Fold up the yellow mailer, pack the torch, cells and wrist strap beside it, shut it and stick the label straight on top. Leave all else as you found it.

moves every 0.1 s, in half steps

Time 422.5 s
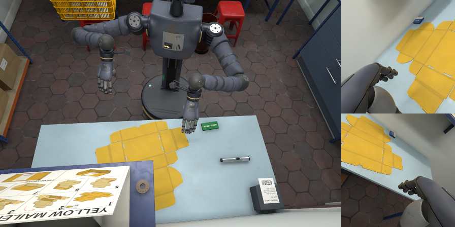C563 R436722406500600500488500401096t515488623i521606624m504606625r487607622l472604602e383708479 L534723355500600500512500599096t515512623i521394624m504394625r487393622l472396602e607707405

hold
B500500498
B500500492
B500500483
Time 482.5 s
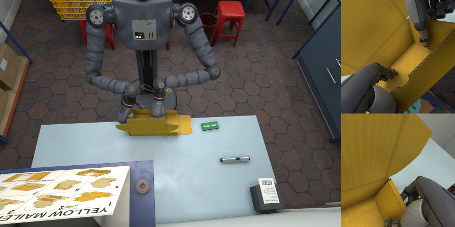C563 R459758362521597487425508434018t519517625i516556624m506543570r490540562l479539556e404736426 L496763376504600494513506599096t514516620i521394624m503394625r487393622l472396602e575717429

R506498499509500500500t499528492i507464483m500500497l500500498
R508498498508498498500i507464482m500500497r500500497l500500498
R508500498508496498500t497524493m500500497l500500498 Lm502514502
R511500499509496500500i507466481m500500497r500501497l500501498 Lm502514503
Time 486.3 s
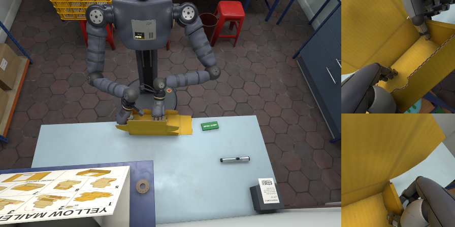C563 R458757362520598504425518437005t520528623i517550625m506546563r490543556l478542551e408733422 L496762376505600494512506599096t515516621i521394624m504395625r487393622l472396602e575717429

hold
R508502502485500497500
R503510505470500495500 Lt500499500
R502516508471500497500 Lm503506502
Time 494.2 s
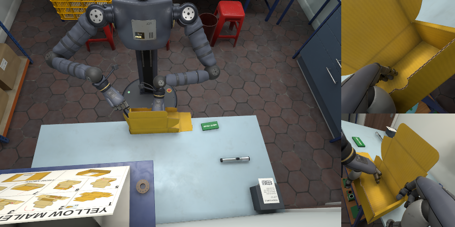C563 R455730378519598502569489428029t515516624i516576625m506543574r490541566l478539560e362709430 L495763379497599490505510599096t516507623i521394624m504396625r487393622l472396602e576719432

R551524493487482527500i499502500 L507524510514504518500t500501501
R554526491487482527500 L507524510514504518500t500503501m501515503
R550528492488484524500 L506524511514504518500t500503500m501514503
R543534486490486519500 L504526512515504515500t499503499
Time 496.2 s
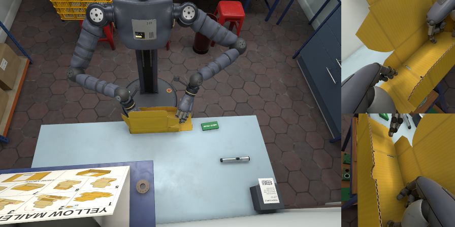C563 R474761367493599489582499443030t514515624i514576625m506543574r490541566l478539560e385722420 L530754383480598496527509596096t515512623i521394624m504394625r487393622l472396602e608694457

Rt502502501
Ri501504500
Ri501504500
hold
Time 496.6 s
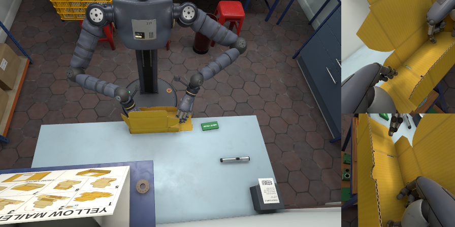C563 R474761367493599489582500443030t514515625i515578625m506543574r490541566l478539560e385722419 L530755383481598496527509596096t515512623i521394624m504394625r487393622l472396602e608694457

L500504496502500499500
hold
Rt503502500 L500504496
hold
hold
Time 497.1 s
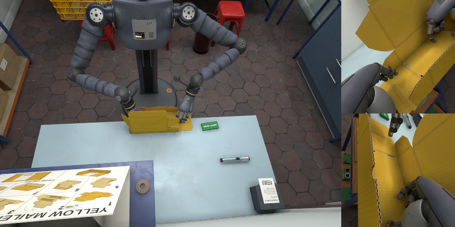C563 R474761367493599489582500443030t514515624i515578625m506543574r490541566l478539560e385722419 L530755383481598496527509596096t515512623i521394624m504394625r487393622l472396602e608694457

Ri501503501
hold
L500502496m500504500
Rt503503500 Li498500500m500523497r500516501l500505502
Li496500499m501550480r500544493l502529507
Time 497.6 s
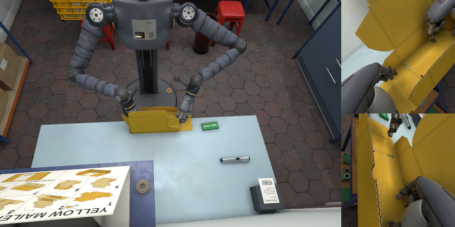C563 R474761367493599489582499443030t514515624i515578626m506543574r490541566l478539560e385722420 L530755383481598496527509596096t515512623i520394624m504402625r488397622l472397603e608694457

Rt504503500 Li495500499m502554457r502562465l506558491
Ri500503500 Lm501534457r503547448l507558463
Lm501512475r502518458l505531455
Lr501503482l501506468
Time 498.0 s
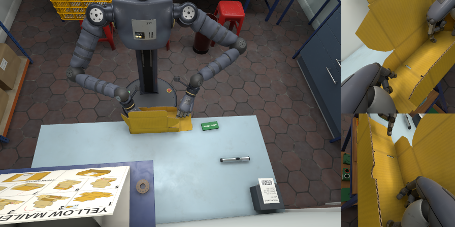C563 R474761367493599489582499443030t514515624i515578625m506543574r490541566l478539560e385722420 L530755383481598496527509596070t515512623i516398625m506456579r490460574l479463573e608694457

Rt504503501i500503500 Lm500501495
Lr500500498l500500496
Lr500499496l500500498
Lr500500498
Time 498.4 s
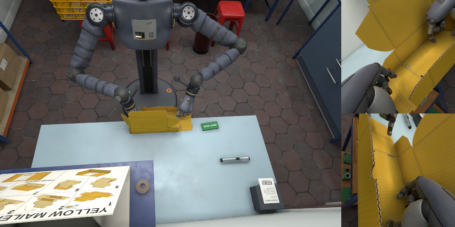C563 R474761367493599489582500443030t514516625i515578625m506543574r490541566l478539560e385722419 L530755383481598496527509596070t515512623i516398625m506456575r490460568l479461560e608694457

Lr500500498
hold
Rt505503500
hold
L507502492502504504500
Ri499503501 L523504479504514512500
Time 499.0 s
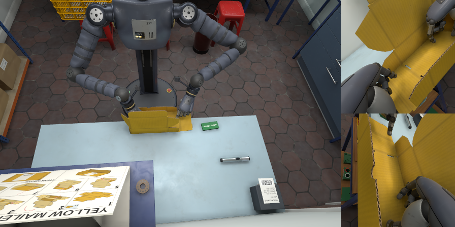C563 R474761367493599489582500443030t515516624i515578625m506543574r490541566l478539560e385722419 L530755383481598497528509596069t515512623i516398625m506457574r490460567l479461560e608693457

L537504467506522520500
Ri499502501 L538502464504522520500
L534500466502518517500
L530502463504516516500
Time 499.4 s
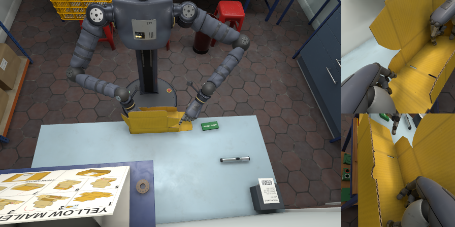C563 R474761367493599489582499443030t514515624i515577626m506543574r490541566l478539560e385722420 L537755376467594504541511590069t515512623i515398625m506457574r490460567l479461560e609688456

Rt506504500 L524502451504518516500e485526476
Ri500503500 L513500443506520515500
L490500456504516512500
L473498476502508504500
